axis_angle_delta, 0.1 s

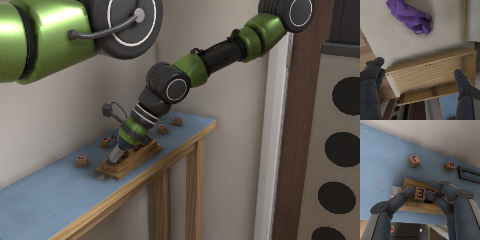R 392 106 51, 67 -15 -72, 20 -91 37, 20, tips 0 -17 146, 12 24 146, -12 15 148. L 281 728 218, 4 2 -100, 94 -33 3, 126, tips 0 75 145, 12 -74 147, -12 -74 147. Base. Camera -194 788 484, 47 -80 -37, -86 -51 0

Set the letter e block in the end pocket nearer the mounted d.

right position: 0.0 0.0 0.3; gripper: 2.4; thumb: 0.0 -0.1 0.0; index: 0.0 0.4 0.0; middle: 0.0 0.4 0.0
left position: 0.0 0.0 0.0; rotation: -0.09 -1.00 0.04 0.1
base: 0.0 0.0 0.0
